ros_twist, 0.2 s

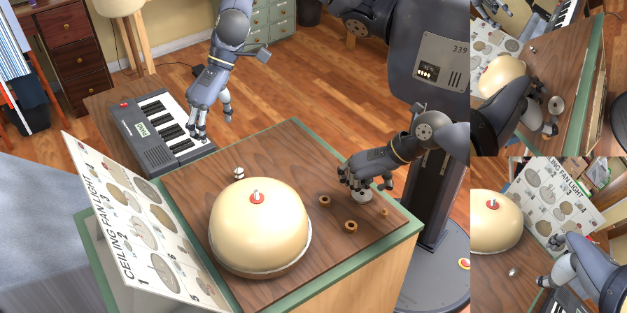R 540 -323 185, 0 1 -100, 100 0 0, 70, tips 15 4 124, 24 89 126, 6 89 125, -10 40 66, -21 39 59. L 376 -23 47, 0 0 -100, -46 89 0, 37, tips 15 -11 113, 15 -83 114, 6 -44 74, -10 -40 66, -21 -39 59. Camera 1018 266 778, -49 -55 -67, -68 73 -9

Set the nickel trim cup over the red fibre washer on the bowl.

right_twist: {linear: {x: 0.000, y: 0.000, z: 0.000}, angular: {x: 0.00, y: 0.00, z: 0.00}}
right_gripper: {position: 0.070}
right_thumb: {thumb_x: 0.000, thumb_y: 0.000, thumb_z: 0.000}
right_index: {index_x: 0.000, index_y: 0.000, index_z: 0.000}
right_middle: {middle_x: 0.000, middle_y: 0.000, middle_z: 0.000}
right_ring: {ring_x: 0.000, ring_y: 0.000, ring_z: 0.000}
right_little: {little_x: 0.000, little_y: 0.000, little_z: 0.000}
left_twist: {linear: {x: 0.000, y: 0.000, z: -0.037}, angular: {x: 0.00, y: 0.00, z: 0.00}}
left_gripper: {position: 0.037}
left_thumb: {thumb_x: 0.000, thumb_y: 0.000, thumb_z: 0.000}
left_index: {index_x: 0.000, index_y: 0.000, index_z: 0.000}
left_middle: {middle_x: 0.000, middle_y: 0.000, middle_z: 0.000}
left_ring: {ring_x: 0.000, ring_y: 0.000, ring_z: 0.000}
left_little: {little_x: 0.000, little_y: 0.000, little_z: 0.000}
